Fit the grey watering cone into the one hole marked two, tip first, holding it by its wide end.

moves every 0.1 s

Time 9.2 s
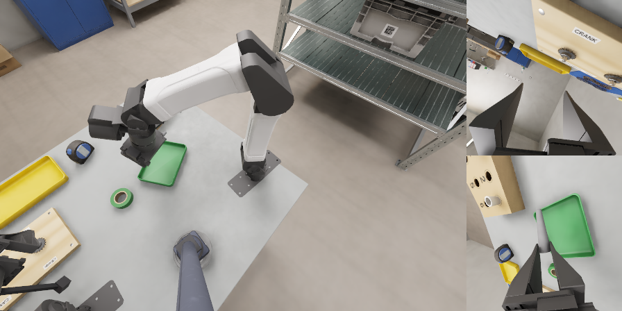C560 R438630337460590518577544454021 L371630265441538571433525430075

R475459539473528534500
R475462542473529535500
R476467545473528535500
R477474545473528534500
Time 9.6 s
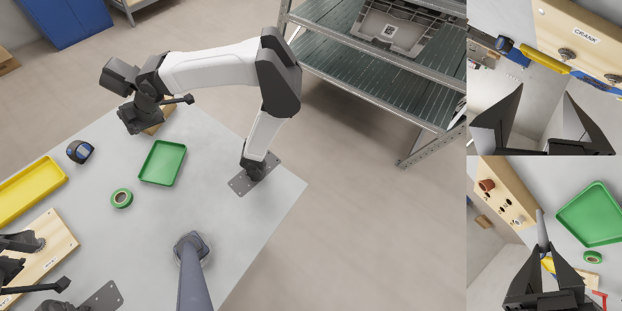C560 R435622353441579516545548425021 L371630265441538571433525430075

R479481544473528533500
R480489544472528532500
R480495542472528532500
R479498541472528532500
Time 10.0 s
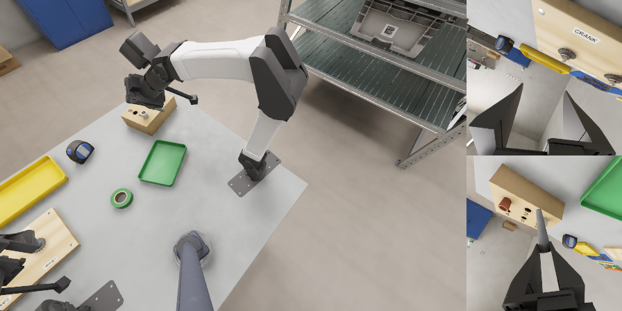C560 R433620369427565520508537407021 L371630265441538571433525430075

R478500538473527532500
R479503534474526530500
R481503528476524528500
R484501522480521525500
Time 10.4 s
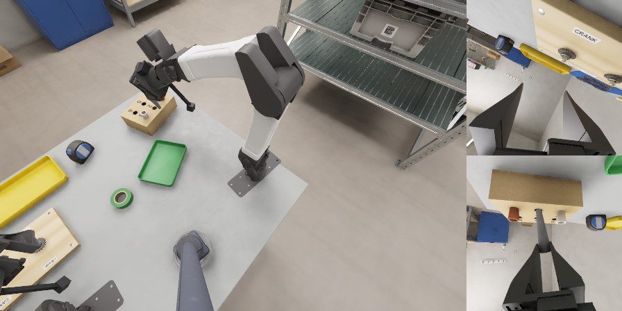C560 R430622380419552528476515404021 L371630265441538571433525430075

R486499518484518522500
R488499514488513517500
R490500512491509513500
R492502509
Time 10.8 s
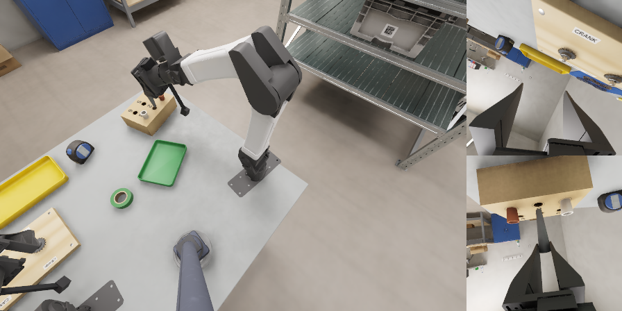C560 R428621383416544533464502407021 L371630265441538571433525430075

hold
hold
hold
R499502499500501502500
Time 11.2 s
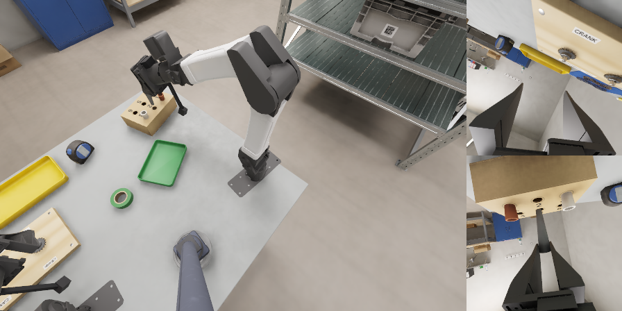C560 R427620385416541535461499408021 L371630265441538571433525430075

R501499498503501502500
R502501497505501502500
R502504498507501501500
R501506499
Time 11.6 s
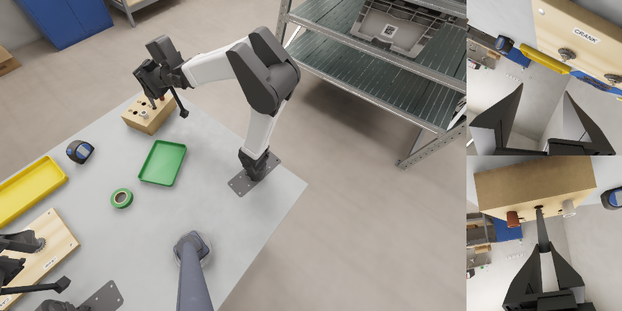C560 R427622384416541535461500408021 L371630265441538571433525430075

R500507500506500501500
R499506502505500501500
R499505504
R498504504
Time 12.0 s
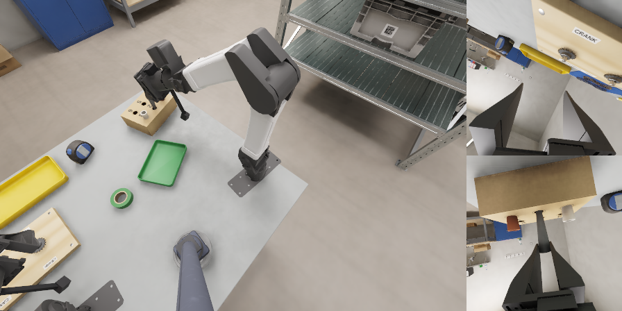C560 R427624383416540536462501408021 L371630265441538571433525430075

R499505503
hold
R500507502502501499500
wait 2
R500509502
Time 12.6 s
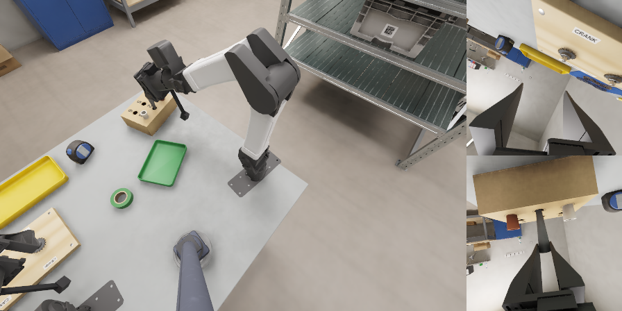C560 R427624383415539536461502408021 L371630265441538571433525430075

R500513501
R500520501
R501527500
R501532500
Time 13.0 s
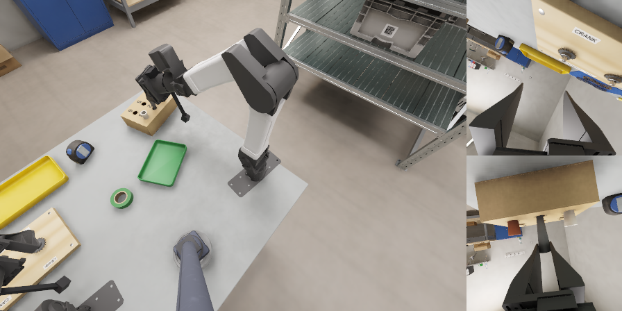C560 R427628383416539536461502408021 L371630265441538571433525430075

R500531500
R499526501
R499521502
R499516502
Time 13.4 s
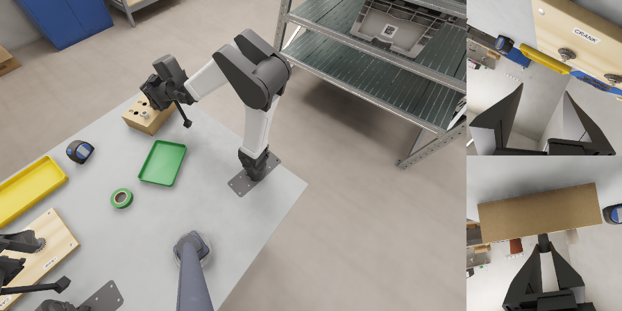C560 R428635383416540536461502408021 L371630265441538571433525430075

R499513502
R499509502503500500500
hold
hold
R500507501
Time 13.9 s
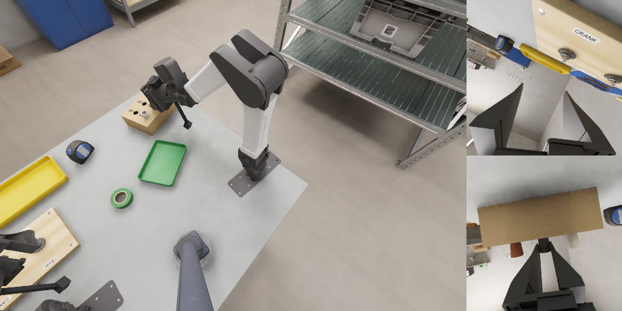C560 R427636383415539536461502408021 L371630265441538571433525430075

R500507501502501499518
hold
hold
hold
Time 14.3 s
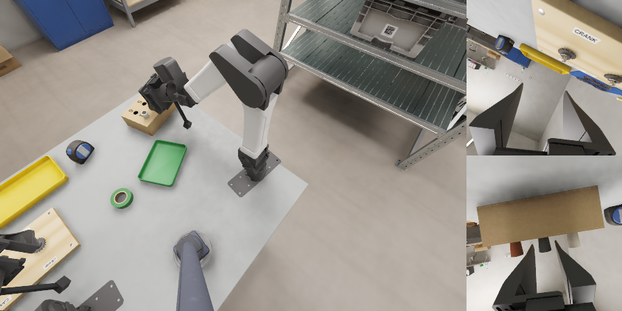C560 R427636383415538537461502408039 L371630265441538571433525430075

R501507500
R504498499
R507487498
R512470497
R518452496
R522436494502500500500
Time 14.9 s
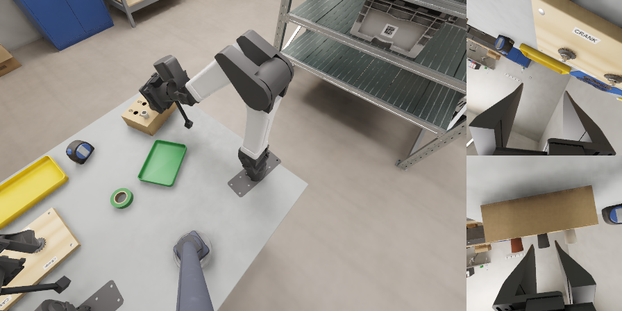C560 R429634382416540537461502408039 L371630265441538571433525430075

R524431492502498501500
R527442489
R526461485498497497500
R520483484
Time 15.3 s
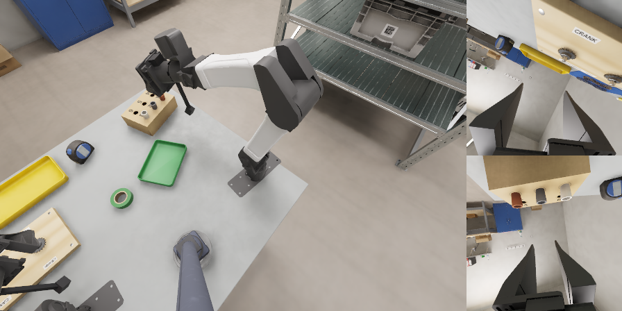C560 R435611381414533539460504409039 L371630265441538571433525430075

hold
hold
hold
hold
